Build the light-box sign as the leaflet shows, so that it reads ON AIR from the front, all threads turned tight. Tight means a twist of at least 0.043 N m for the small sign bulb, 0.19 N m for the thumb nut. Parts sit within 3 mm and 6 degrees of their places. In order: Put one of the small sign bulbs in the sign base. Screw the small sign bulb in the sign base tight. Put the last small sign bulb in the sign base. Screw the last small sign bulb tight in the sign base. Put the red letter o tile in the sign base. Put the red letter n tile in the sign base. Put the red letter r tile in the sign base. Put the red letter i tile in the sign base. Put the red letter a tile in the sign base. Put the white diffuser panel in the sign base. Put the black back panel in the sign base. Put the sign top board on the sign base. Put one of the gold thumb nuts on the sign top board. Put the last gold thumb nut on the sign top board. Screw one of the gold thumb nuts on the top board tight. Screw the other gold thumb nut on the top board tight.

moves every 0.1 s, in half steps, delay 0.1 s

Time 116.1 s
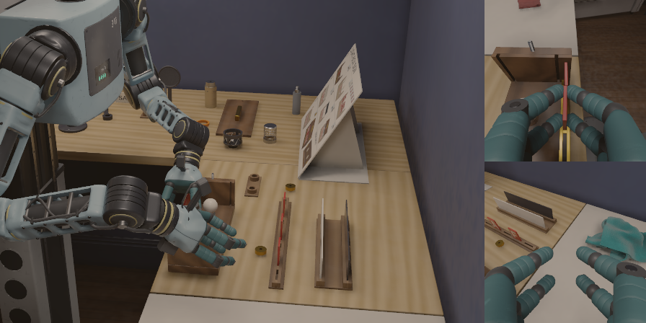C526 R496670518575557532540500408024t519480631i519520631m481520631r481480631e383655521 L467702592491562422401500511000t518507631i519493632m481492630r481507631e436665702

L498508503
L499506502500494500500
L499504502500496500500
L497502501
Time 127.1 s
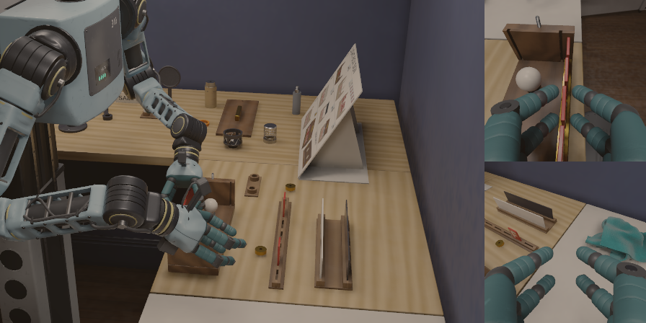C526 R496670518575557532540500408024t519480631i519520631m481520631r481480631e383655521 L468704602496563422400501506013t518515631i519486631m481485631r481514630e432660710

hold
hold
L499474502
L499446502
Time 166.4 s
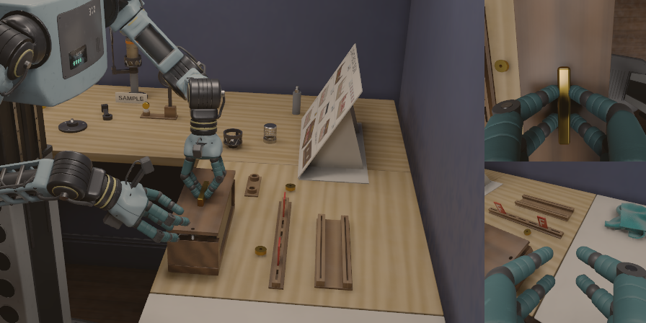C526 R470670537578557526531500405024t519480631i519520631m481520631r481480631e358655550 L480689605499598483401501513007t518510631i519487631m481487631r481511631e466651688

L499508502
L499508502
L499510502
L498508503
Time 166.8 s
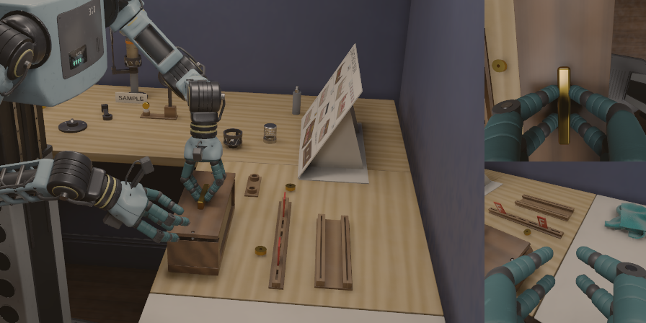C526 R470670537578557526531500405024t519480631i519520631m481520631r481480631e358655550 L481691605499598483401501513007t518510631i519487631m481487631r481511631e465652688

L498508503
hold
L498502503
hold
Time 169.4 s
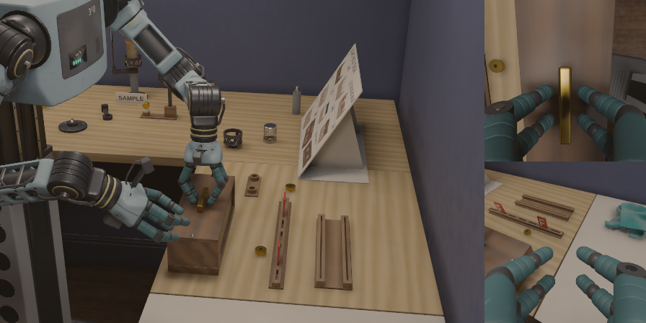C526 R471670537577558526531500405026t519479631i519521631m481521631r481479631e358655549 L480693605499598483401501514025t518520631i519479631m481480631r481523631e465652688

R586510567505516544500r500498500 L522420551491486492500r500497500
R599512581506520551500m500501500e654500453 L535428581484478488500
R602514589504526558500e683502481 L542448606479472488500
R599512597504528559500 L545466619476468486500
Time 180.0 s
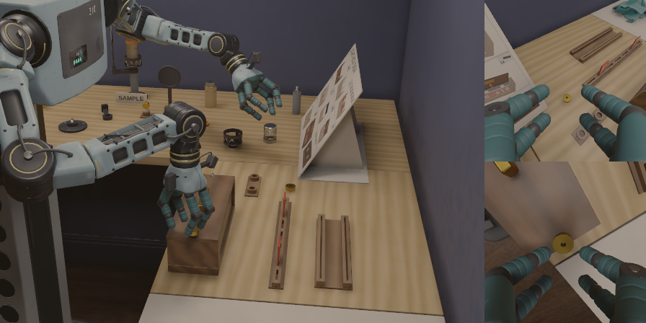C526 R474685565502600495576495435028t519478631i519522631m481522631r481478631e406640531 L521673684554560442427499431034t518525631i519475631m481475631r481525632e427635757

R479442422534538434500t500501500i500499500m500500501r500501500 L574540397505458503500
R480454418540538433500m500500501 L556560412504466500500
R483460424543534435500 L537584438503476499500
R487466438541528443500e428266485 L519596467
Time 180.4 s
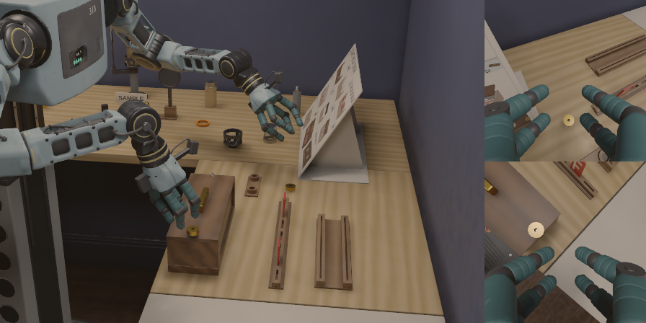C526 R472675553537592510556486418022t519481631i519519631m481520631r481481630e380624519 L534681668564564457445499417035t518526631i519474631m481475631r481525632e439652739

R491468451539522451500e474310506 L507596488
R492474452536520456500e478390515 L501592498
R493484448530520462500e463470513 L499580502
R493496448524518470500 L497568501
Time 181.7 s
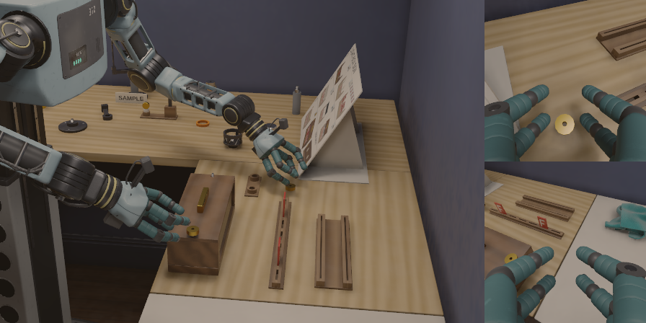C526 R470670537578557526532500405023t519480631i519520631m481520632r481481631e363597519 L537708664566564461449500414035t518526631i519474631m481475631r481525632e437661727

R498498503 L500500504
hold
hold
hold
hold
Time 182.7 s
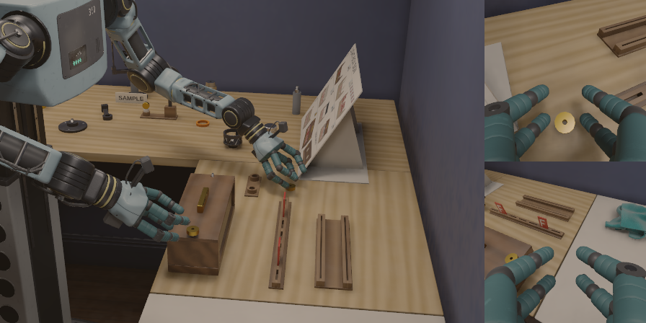C526 R470669537578557526532500405023t519480631i519520631m481520632r481481631e363597519 L537711664566564461449500414035t518526631i519474631m481475631r481525632e437662727

L499514502t500495500i500506500m500505500r500494500e505498496
Le504498497
Lt500495500i500506500r500494500
L499500502t500495500i500506500m500505500r500494500
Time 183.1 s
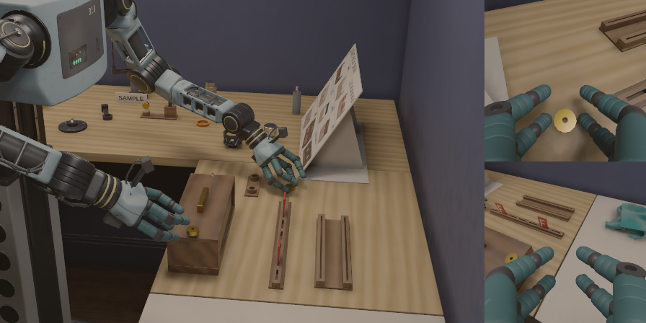C526 R470669537578557526532500405023t519480631i519520631m481520632r481481631e363597519 L537714664566564461449500414028t518522631i519478631m481478631r481522632e438661726

L499500502t500495500m500505500
Lt500498500i500503499m500503500r500496499
Lt500495497i500510496m500510496r500488495
Lt500499500i500501500m500505500r500497499
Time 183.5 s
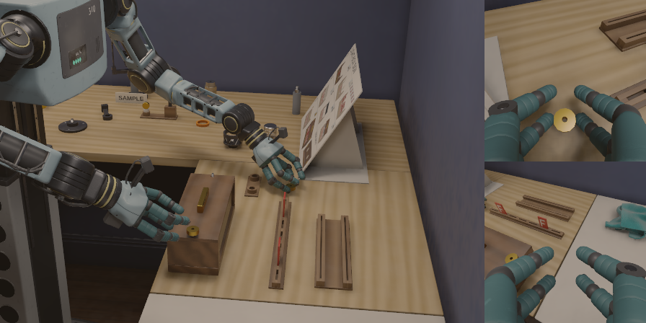C526 R470669537578557526532500405023t519480631i519520631m481520632r481481631e363597519 L537714664566564461449500414017t518517631i519483631m481480632r481519632e438661726

Lm500505499r500497499
Lm500506500r500497500
Lm500507499r500495499
Lm500507499
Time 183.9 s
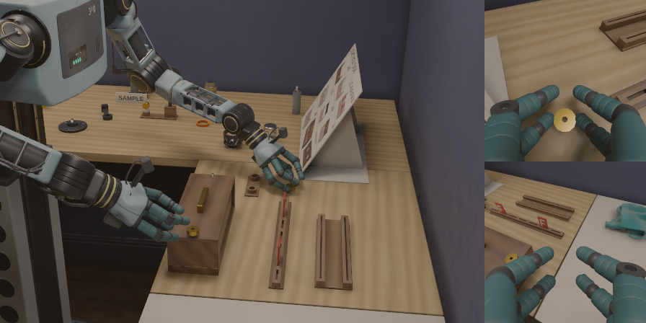C526 R470669537578557526532500405023t519480631i519520631m481520632r481481631e363597519 L537714664566564461449500414014t518516631i519485631m481480632r481519632e438662726

Li500499500m500508498r500493498
hold
Lm500508498r500492498
Lm500509497r500491498
hold
Lm500510497r500490497
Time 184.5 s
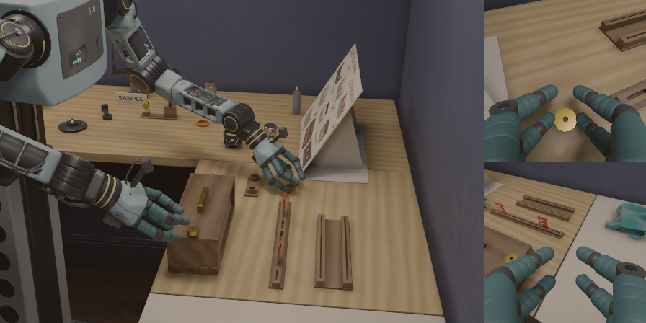C526 R470669537578557526532500405023t519480631i519520631m481520632r481481631e363597519 L537714664566564461449500414016t518516631i519484631m481481632r481520632e438662726

Lt500498500i500502500m500508497r500492497
Lt500496499i500505498m500509497r500490497
Lt500491497i500514495m500517494r500483494
Lt500487494i500520490m500525489r500475489
Lt500490495i500516492m500524489
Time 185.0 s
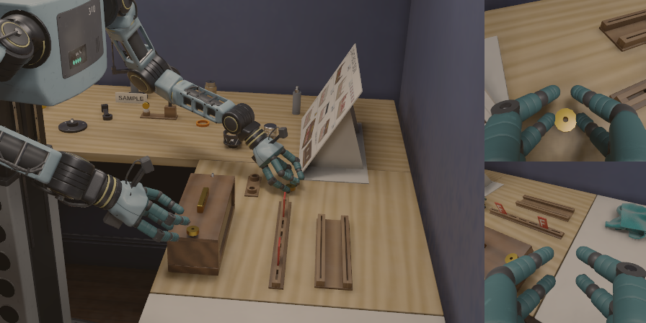C526 R470669537578557526532500405023t519480631i519520631m481520632r481481631e363597519 L537714664566564461449500414007t518512630i519489630m481482632r481519632e438661726

Lt500506502i500491503m500504499r500494499
Lt500507503i500490504m500505499r500494499
Li500491504m500506499r500493499
Lm500508498r500491498
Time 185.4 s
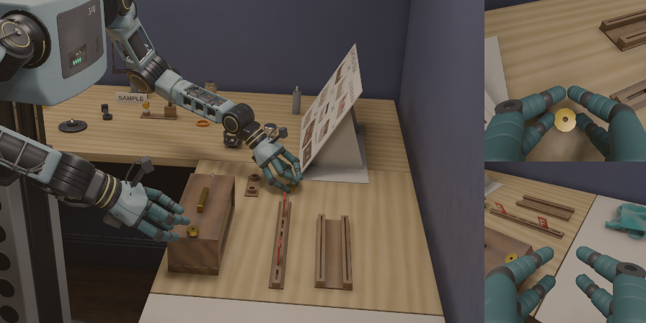C526 R470669537578557526532500405023t519480631i519520631m481520632r481481631e363597519 L537714664566564461449500414004t518511630i519491629m481481632r481519632e438662726

L499492502m500509498r500490498
L499470502m500510497
L499442502m500511497r500489497
L499410502m500513496r500488496
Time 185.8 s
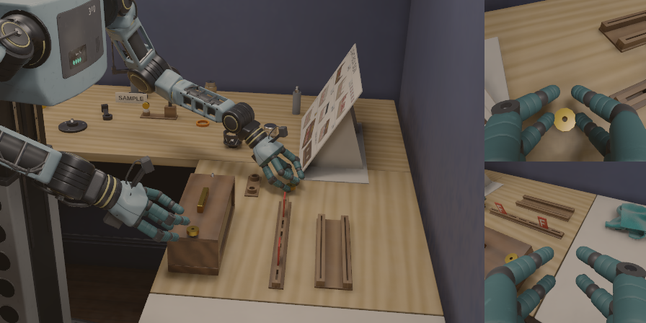C526 R470669537578557526532500405023t519480631i519520631m481520632r481481631e363597519 L537713664566564461449500414011t518514631i519486631m481481633r481519633e438661726

L497388501r500487496e511482529
L493378496m500514495e517478530
L482382492500504500500m500515495r500486495
L454404479501514503500m500516495r500485495
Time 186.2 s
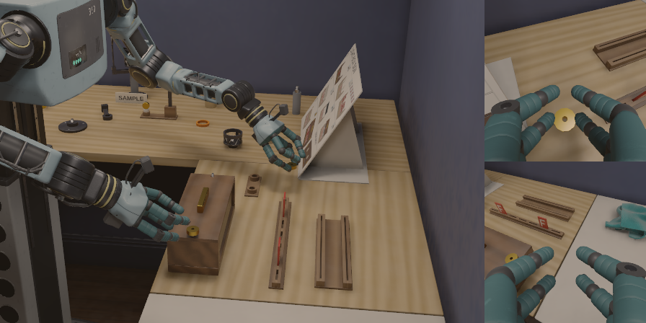C526 R470669537578557526532500405023t519480631i519520631m481520632r481481631e363597519 L537696664566564461449500414011t518514631i519486631m481481632r481518633e439659731

L426432465503522504500m500517494r500484494
L405462453503530504500m500518494r500483494
L392484447501532503500
L387496444499534502500m500519493r500482493
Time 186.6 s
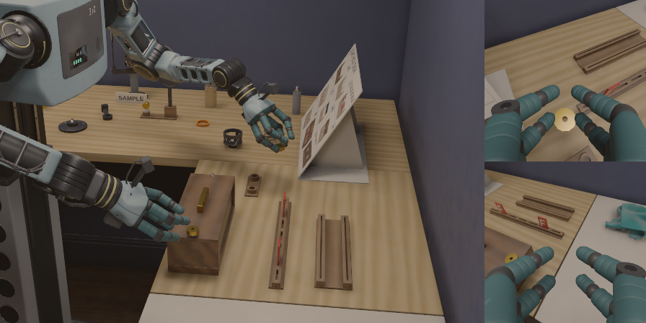C526 R470669537578557526532500405023t519480631i519520631m481520632r481481631e363597519 L527683659561566455441500420011t518514631i519486631m481481632r481518633e438655736

L385500443499536502500m500520492r500481492
L385500443498536499500m500521492r500480492
L387500444497536498500m500522492
L386502445497534498500m500522491r500479491e480492516
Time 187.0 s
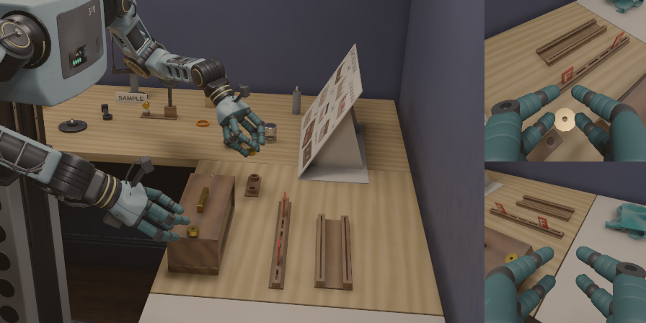C526 R470669537578557526532500405023t519480631i519520631m481520632r481481631e363597519 L507682648551566444426500433011t518514631i519486631m481481632r481518632e433654740

L393506449495532497500m500523491
L417520460497526498500m500524490r500478490
L444532473497518498500r500477490
L468530487m500525489
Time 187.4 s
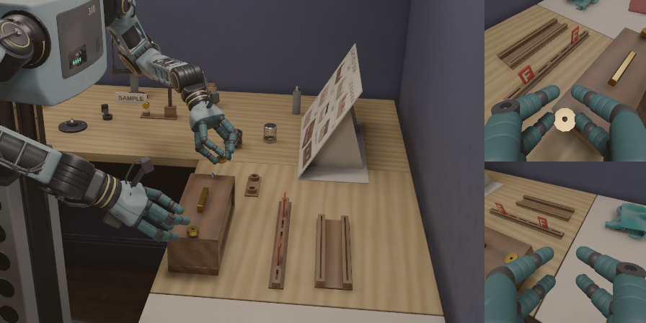C526 R470669537578557526532500405023t519480631i519520631m481520632r481481631e363597519 L490683639541564435415501448011t518514631i519486631m481481632r481518632e429654741

L486520497m500526488r500476489
L496510500m500527488
L499506502m500528487r500475488
Lr500474488
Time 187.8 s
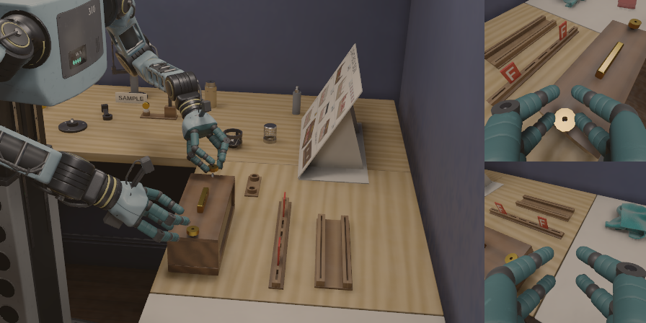C526 R470669537578557526532500405023t519480631i519520631m481520632r481481631e363597519 L486687637538563433413501451011t518514631i519486631m481482632r481518632e427654741

Lm500529486
Lr500473487
Lm500530485
Lm500531484r500472486
Lr500471486
L497498501502500501500m500532483
L497500501504502500500r500470485
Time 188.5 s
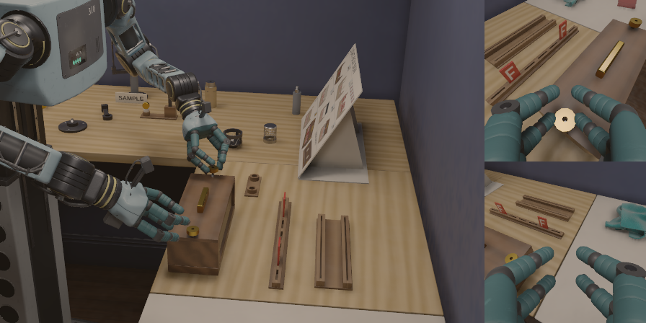C526 R470669537578557526532500405023t519480631i519520631m481520632r481481631e363597519 L486688637538563433413501451011t518514631i519486631m481482632r481518632e427654741

Lm500533482
L497504501r500469484
L499506502m500534481
L498506503m500535481r500468483
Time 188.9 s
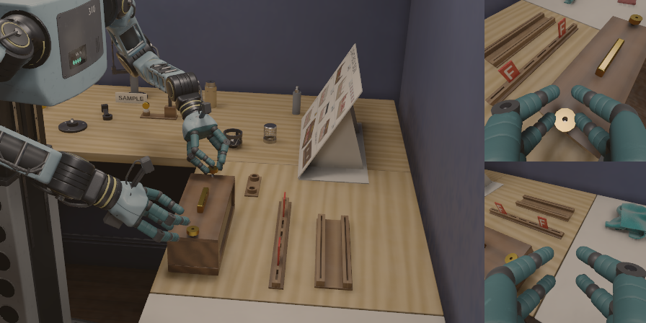C526 R470670537578557526532500405023t519480631i519520631m481520632r481481631e363597519 L486688637538564433412501452011t518514631i519486631m481482632r481518632e428655741

L498506503r500467482
L498506503m500536480
L499506502r500466481
Lm500537479
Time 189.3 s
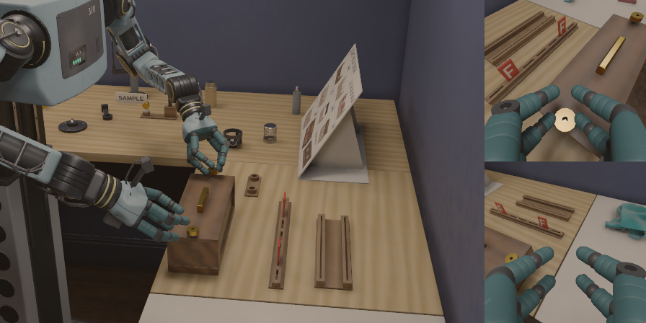C526 R470669537578557526532500405023t519480631i519520631m481520632r481481631e363597519 L486689637538564433412501452011t518514631i519486631m481482632r481518632e428655741

L497502501r500465480
Lm500538478
Lm500538477r500464479
Lm500539477
Lm500539476r500463478
hold
Lt500509500i500491500m500531480r500471481
Lt500511500i500489500m500528482r500474483
Li500490500m500527483r500475484
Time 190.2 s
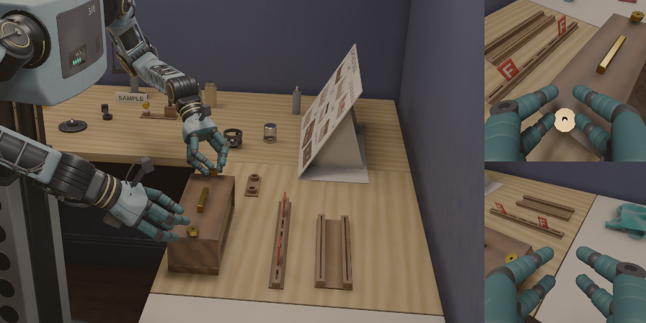C526 R470669537578557526532500405023t519480631i519520631m481520632r481481631e363597519 L486690637538564433412501452019t518518631i519483631m481482631r481518631e428655740

Lm500526485r500477486
Lm500524486r500478487
Lm500523487r500479489
Lm500522488r500480490
Lm500522489r500481491
Lm500521490r500482492
Lm500520491r500483493
Lm500519492r500484494
Lm500518493r500486495
L498498503m500517493r500487495
Lm500516494r500488496
Lm500514495r500489497
Lr500490497
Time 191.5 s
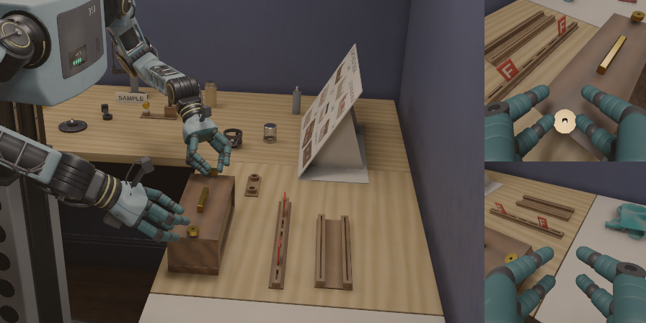C526 R470669537578557526532500405023t519480631i519520631m481520632r481481631e363597519 L486690637538564433412501452034t518525631i519475631m481481629r481519629e428655740

Lm500512496r500491498
L499500502m500511497r500492498
Lm500510497r500493498
Lm500509498r500494499
Lm500508498r500495499
Lt500509500i500491500m500497500r500505500
Lm500494500r500508500
Lm500491500r500511500
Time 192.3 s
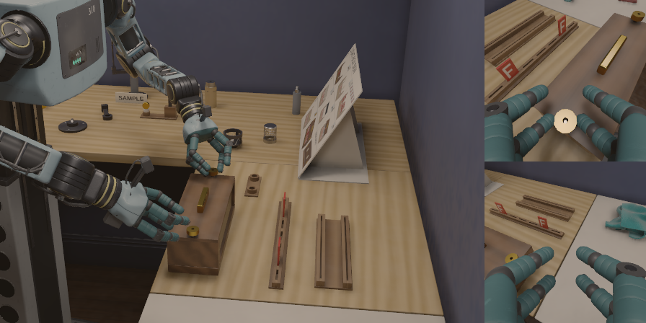C526 R470669537578557526532500405023t519480631i519520631m481520632r481481631e363597519 L486690637537565433412501452041t518529631i519472631m481480630r481521630e428655740

Lm500490501r500510501
Lm500490501r500508501
hold
hold
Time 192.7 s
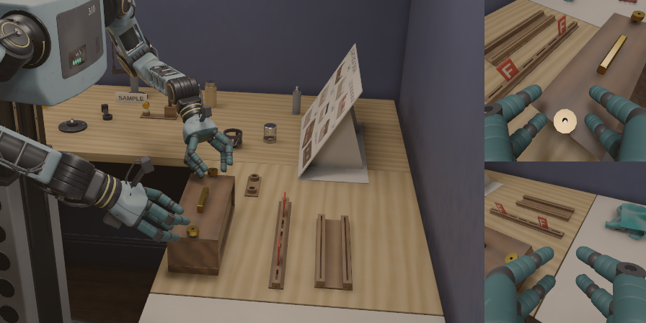C526 R470669537578557526532500405023t519480631i519520631m481520632r481481631e363597519 L486690637538565433412501452051t518534631i519467631m481469631r481532631e428655740

hold
R507500504482488499500i500499500m500498499 L496478503504494509500
R516502504464476498500t500501500m500499499 L495462504510486519500t500494500i500506500m500506500r500494500
R525506505446460497500m500499500 L498460503518472538500t500488500i500512500m500512500r500488500
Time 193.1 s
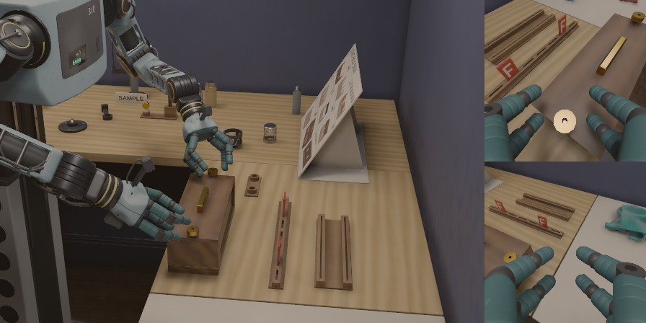C526 R471670537577558526535495407023t519480631i519519631m481520631r481481631e363597519 L486688637537566435413499450051t518534631i519466631m481467631r481533631e428655740

R532508504434450495500 L500468504524460552500t500488500i500512500m500512500r500488500
R537508504427442496500 L499480502530448561500t500498500i500502500m500502500r500498500
R537508503425438495500 L496488503534442562500t500495499i500509498m500509498r500491498
R537506503426436497500 L496492503538438558500t500496500i500504500m500504500r500496500
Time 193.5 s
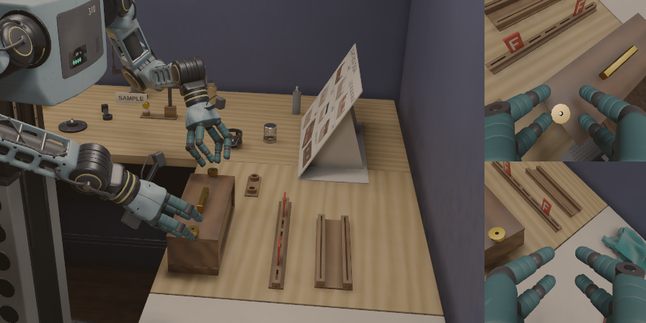C526 R477671538571566524560462430022t519481631i519519631m481519631r481481631e369600517 L486684638528584453430484430032t518524631i519476631m481476631r481524631e433661729

R537506504429434497500 L496494503541436553500t500494499i500509498m500509498r500491498e560516380
R536506506430430498500 L497496501544436548500t500489496i500517494m500516494r500483494e564502389
R533506507432428499500 L497500501544436541500t500498499i500503499m500503499r500496499e596470430
R531506510434426500500 L497508501540446531500t500502502i500496502m500495502r500504502e598454468
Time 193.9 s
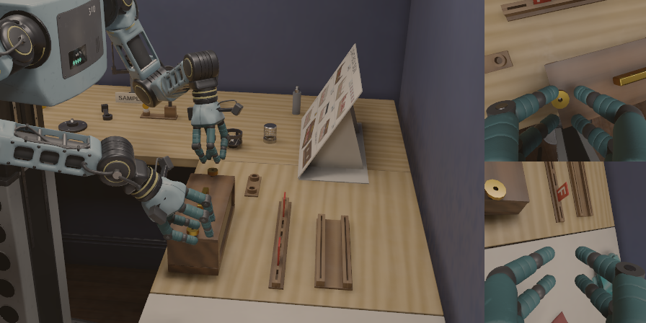C526 R483673538563575522578440480022t519481631i519519631m481519631r481481631e375609517 L485684638510598482467486407010t518514629i519488628m481489628r481511628e443665709

R529506514436426501500 L502518505532458520500m500491504e581454490
R525506516440424501500 L501516507518474512500e546472496
R522508519442422502500 Lt500501500r500503501
R518506517443420503500
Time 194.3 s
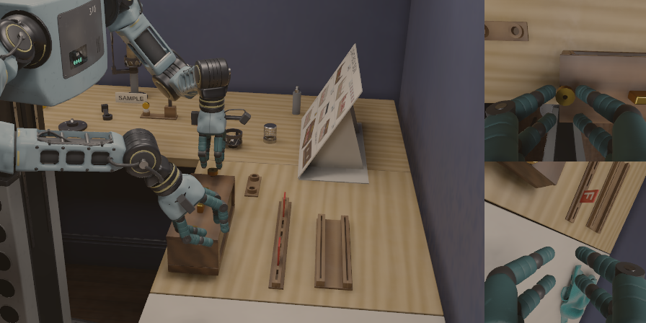C526 R488675540554582518573443538021t519481631i519519631m481519631r481481631e382617517 L485687639500600501491501400021t518519631i519482631m481481631r481518631e457659705

R514506519446418502500
R512508523448416503500
R509508525450416504500
R505508528453414506500
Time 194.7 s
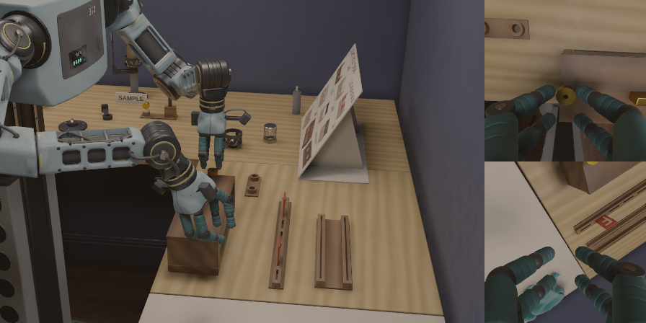C526 R491677543545588516542464583021t519481631i519519631m481519631r481481631e390622519 L485687639500600501491501400021t518519631i519481631m481481631r481519631e458658705

R500508530455414507500
R496508532459412507500
R492508535461410508500
R485508540463408509500
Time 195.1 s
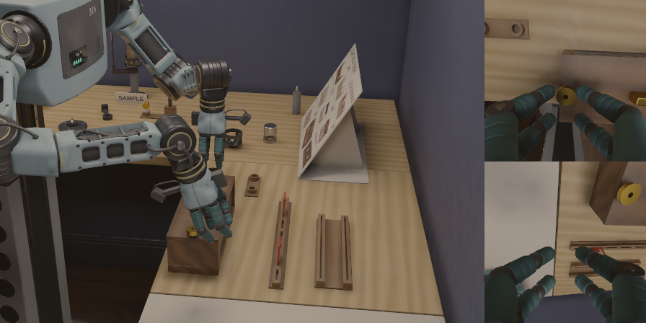C526 R490678548534593512494489599021t519481631i519519631m481519631r481481631e397624520 L485687639500600500491500400021t518519631i519481631m481481631r481519631e458658705

R481506542466408508500e533498507
R476508544469408510500e531494506
R473508544471408511500e530498508
R472508546474406513500e531502510
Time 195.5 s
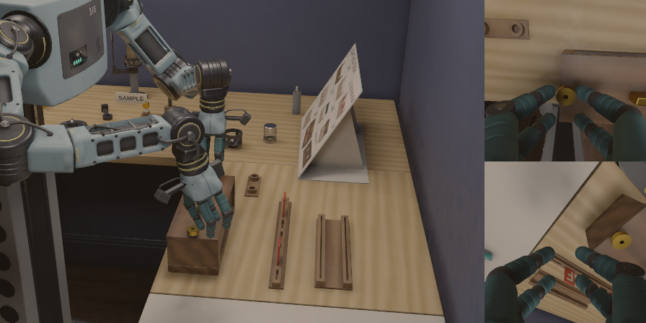C526 R487680554523597508442507582021t519481631i519519631m481519631r481481631e402624521 L485687639500600500491500400021t518519631i519481631m481481631r481519631e458658705

R471508548477406512500e531502510
R471510548479404513500
R471508548482404515500
R471508548484404516500
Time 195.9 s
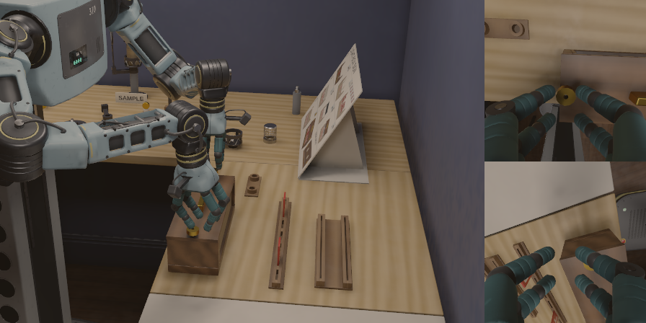C526 R482682562512599504407510536021t519481631i519519631m481519631r481481631e407624523 L485687639500600500491500400021t518519631i519481631m481481631r481519631e458658705

R473510544488408516500
R477518537492424514500
R483526527494444510500
R488522516497468505500
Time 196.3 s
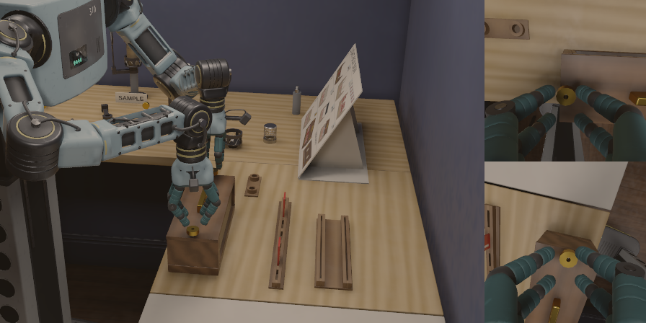C526 R477685569502600501401502485021t519481631i519519631m481519631r481481631e413625526 L485687639500600500491500400021t518519631i519481631m481481631r481519631e458658705

hold
hold
hold
R499498502500500500500
hold
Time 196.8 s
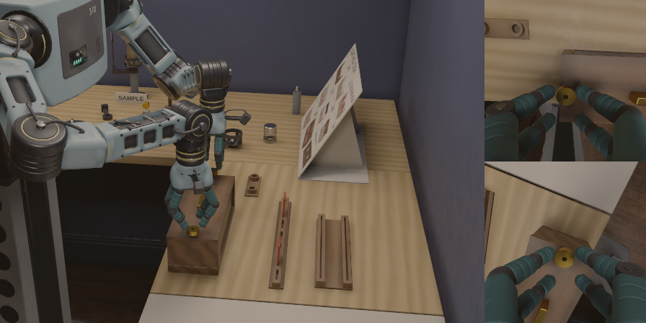C526 R476687570500600500403500475021t519481631i519519631m481519631r481481631e414626527 L485687639500600500491500400021t518519631i519481631m481481631r481519631e458658705

Le514488508
Le537470521
Le553450532
Le561438534
Le560430531
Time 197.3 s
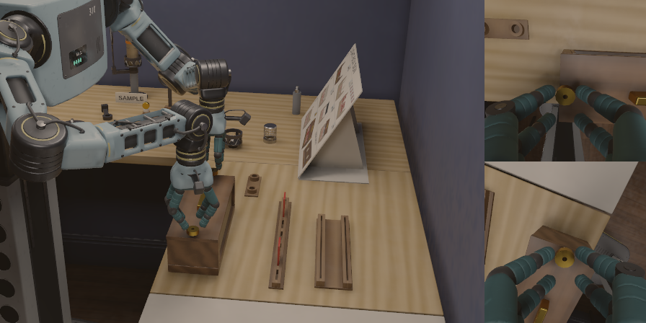C526 R476687570500600500403500475021t519481631i519519631m481519631r481481631e414626527 L485687639500600501491501400021t518519631i519481631m481481631r481519631e462654708

Le546444524
hold
hold
hold
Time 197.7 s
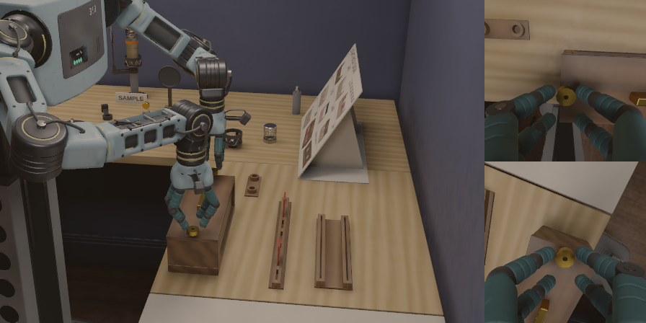C526 R477687570500600500403500475021t519481631i519519631m481519631r481481631e414626527 L485687639500600501491501400021t518519631i519481631m481481631r481519631e470645713

hold
R497510501 L499510502
R499520502 L499520502
R499528502 L497530501
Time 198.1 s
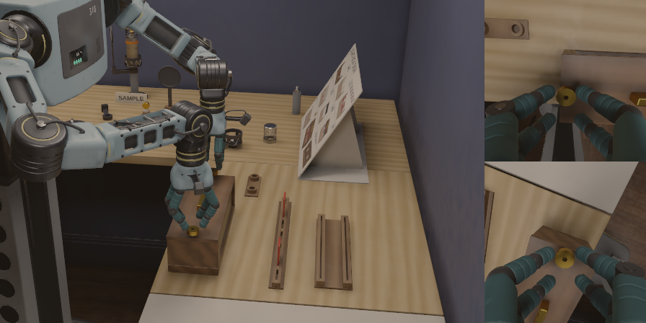C526 R476688570500600500403500475021t519481631i519519631m481519631r481481631e414626527 L485688639500600500491500400021t518519631i519481631m481481631r481519631e471645713

R499528502t500504500i500495500m500494500r500504500 L497530501t500495500i500505500m500506500r500495500
R499522502 L497524501
R497514501t500504500i500495500m500494500r500505500 L499514502t500495500i500505500r500495500
R497506501t500504500i500495500m500494500r500504500 Lt500495500i500505500m500506500r500495500
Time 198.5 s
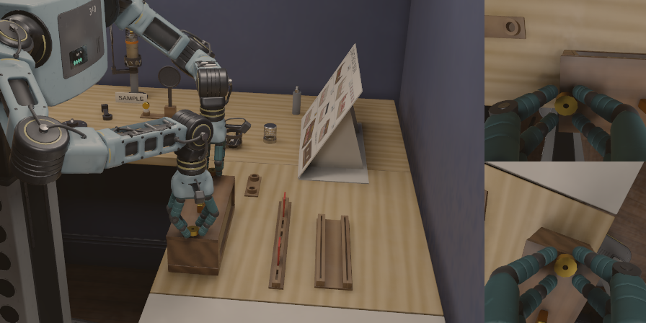C526 R477692570500600500403500475015t519484631i519515631m481515631r481483631e414628527 L485692639499600501491501400014t518515631i519485631m481485631r481515631e469646713

Rt500504500i500495500m500494500r500504500 Lt500495500i500505500m500506500r500495500
R499500502t500504500i500495500m500494500r500504500 Lt500495500i500505500m500506500r500495500
Rt500504500i500495500m500494500r500504500 Lt500495500i500505500m500506500r500495500
Rt500504500i500495500r500504500 Lt500495500i500505500m500505500r500495500
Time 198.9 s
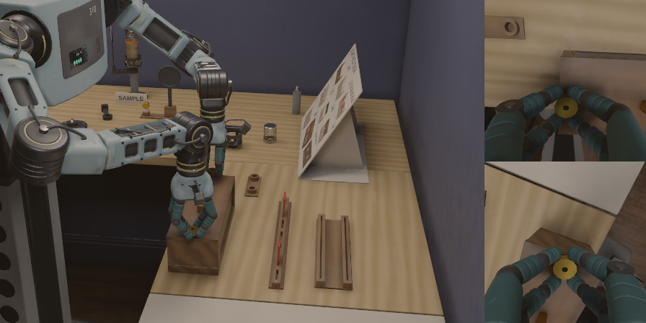C526 R477693570500600500403500475005t519489631i519510631m481509632r481488631e414628527 L485693639500600500491500400003t518510631i519490631m481491631r481510631e469646713

Rt500504500i500495500m500499499r500504500 Lt500495500i500503500r500495500
R499498502500526500500t500499500r500504500 L497500501500528500500t500495497i500507496m500507496r500493496
R499498502500574500500t500501500i500498499m500497499r500501500 L497500501500574500500t500491495i500514493m500514492r500486492
R499500502500616500500t500505498i500492496m500489496r500506497 L497500501500616500500t500486492i500522488m500522488r500479488e522470506
